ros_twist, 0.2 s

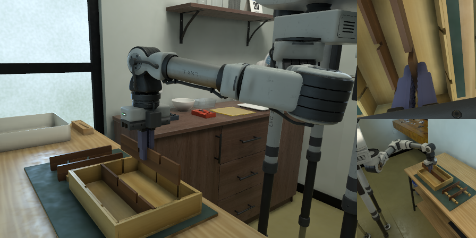R 687 -64 921, 1 0 -100, -99 -11 -1, 5. Base. Camera 950 529 1166, -50 -83 -23, -86 51 2

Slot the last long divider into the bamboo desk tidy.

twist: {linear: {x: -0.003, y: 0.002, z: -0.041}, angular: {x: 0.00, y: 0.00, z: 0.00}}
gripper: {position: 0.000}
cmd_vel: {linear: {x: 0.000, y: 0.000}, angular: {z: 0.00}}
